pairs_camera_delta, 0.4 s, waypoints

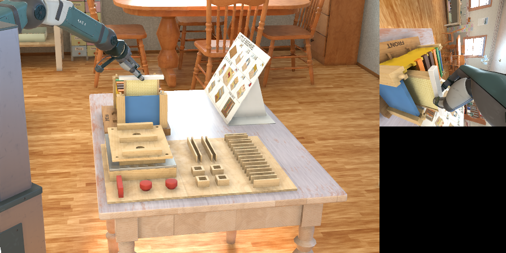R -174 -179 2044, 63 66 41, -18 -39 90, 7, tips 16 31 124, 16 62 125, 7 45 63. Base. Camera 804, 2 -93 -37

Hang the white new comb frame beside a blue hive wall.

position x=-3 y=+42 z=+19 rotation rx=-0.1 ry=-0.2 rz=-0.4 grip=-7 thumb thumb_x=+1 thumb_y=+11 thumb_z=-3 index index_x=+1 index_y=-11 index_z=-3 middle middle_x=+0 middle_y=-1 middle_z=+1 | base forward=+1 left=+0 turn_left=-0.1
